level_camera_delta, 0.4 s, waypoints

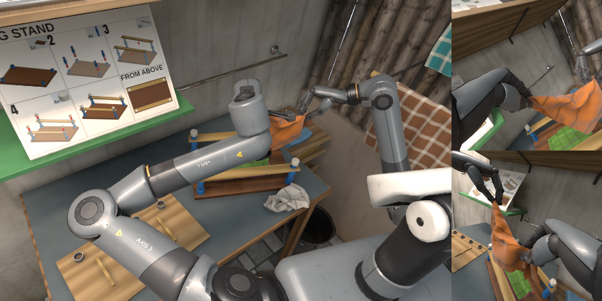R 273 555 712, -51 85 -13, -73 -34 60, 0, tips 16 37 124, 24 50 125, 6 53 126, -13 48 121. L 104 488 656, 13 87 47, 8 47 -88, 0, tips 16 -42 124, 24 -56 126, 6 -49 125, -13 -48 121. Base. Camera 1730, 5 71 70, 100 -7 0

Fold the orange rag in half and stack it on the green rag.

R500500500500500500500t505533485i498481490m500487493r500500500 L500500500500500500500t505468485i499521491m500511495r500499501 B500500500
